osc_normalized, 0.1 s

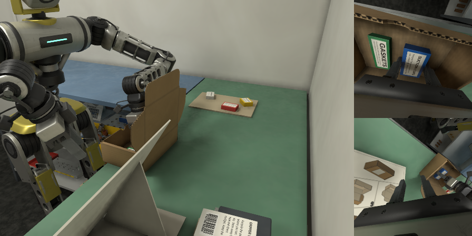R 435 -213 174, 10 44 -89, -81 55 18, 40. L 400 94 25, 24 2 -97, -8 100 0, 54. Base. Camera 916 -540 511, -48 76 -44, 85 53 0

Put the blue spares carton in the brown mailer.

[0.000, 0.000, 0.000, 0.000, 0.000, 0.000, 0.27, 0.001, -0.001, -0.004, 0.000, 0.000, 0.000, 0.14, 0.000, 0.000, 0.000]
